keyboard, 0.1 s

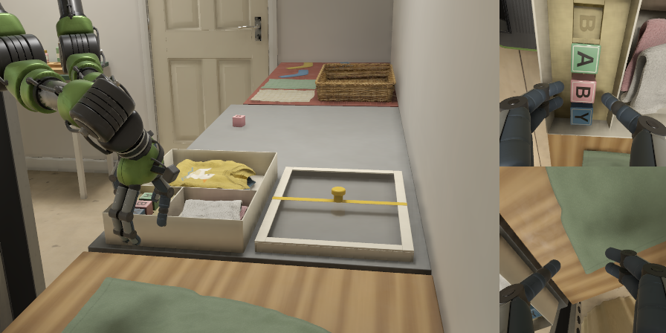R -192 420 925, 0 100 0, -54 0 -84, 61, tips 0 -39 145, 12 38 146, -12 39 146. L -259 472 1217, 0 100 0, 97 0 -22, 51, tips 0 34 145, 12 -33 147, -12 -34 146. Base. Camera 560, -1 32 95, 100 3 0

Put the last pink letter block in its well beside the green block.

L> d3 r6 w9 index 0 -2 1
